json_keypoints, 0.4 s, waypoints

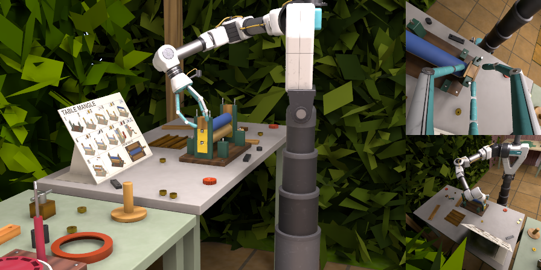R 382 -203 172, -51 12 -85, 23 97 1, 51, tips 0 -32 199, 27 16 200, -27 16 199. Base. Camera 6 1903 634, 17 -96 -24, -98 -17 -1
{"arm": {"points": [443.4, -217.5, 274.0, 374.1, -237.0, 171.8, 390.1, -168.3, 172.2], "thumb": [0.0, -32.0, 199.5], "index": [27.4, 16.0, 199.6], "middle": [-27.0, 15.8, 199.4]}, "base": [0.0, 0.0, 0.000]}

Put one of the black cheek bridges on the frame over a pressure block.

{"arm": {"points": [443.2, -217.1, 315.1, 373.9, -236.5, 212.8, 389.8, -168.0, 213.2], "thumb": [0.0, -31.8, 199.5], "index": [27.3, 16.2, 199.6], "middle": [-27.3, 15.8, 199.4]}}
